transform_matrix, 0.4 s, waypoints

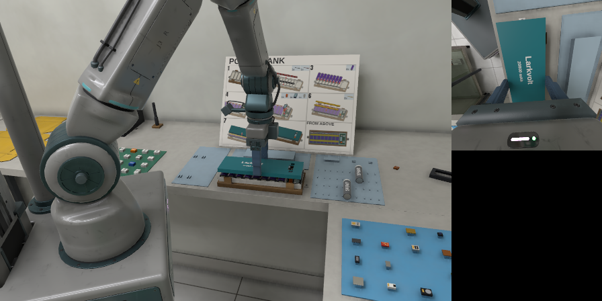R 423 231 54, -2 -3 -100, 46 88 -4, 76. Base. Camera 221 -528 501, 13 88 -46, 98 -19 -8
matrix: -0.885 0.465 -0.024 0.423 0.465 0.885 -0.034 0.231 0.005 -0.042 -0.999 0.054; gripper: 0.076
base: 0.000 0.000 0.000

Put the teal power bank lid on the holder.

matrix: -0.885 0.466 -0.023 0.423 0.466 0.884 -0.036 0.231 0.004 -0.043 -0.999 0.053; gripper: 0.067
